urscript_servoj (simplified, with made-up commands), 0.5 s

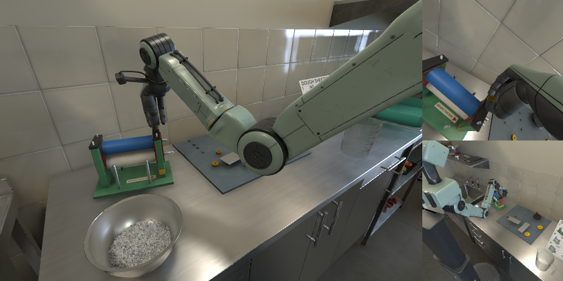R joints -3 36 91 -18 -94 24, 758 -14 191, -1 0 -100, 89 -47 -1, 15, tips 20 41 147, 27 74 149, 5 76 149, -16 73 146. Torso joints 750. Base. Camera 209 378 448, 55 -71 -45, -79 -61 -2
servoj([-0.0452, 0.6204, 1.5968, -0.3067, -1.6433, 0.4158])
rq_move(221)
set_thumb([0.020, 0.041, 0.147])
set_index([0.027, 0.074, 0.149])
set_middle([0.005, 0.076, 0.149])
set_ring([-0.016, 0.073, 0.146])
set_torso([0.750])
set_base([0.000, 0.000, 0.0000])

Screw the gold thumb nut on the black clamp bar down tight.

servoj([-0.1436, 0.7709, 1.3042, -0.6537, -1.8509, 1.0964])
rq_move(254)
set_thumb([0.024, 0.068, 0.136])
set_index([0.027, 0.060, 0.144])
set_middle([0.005, 0.065, 0.145])
set_ring([-0.016, 0.072, 0.146])
set_base([0.000, 0.000, -0.0002])
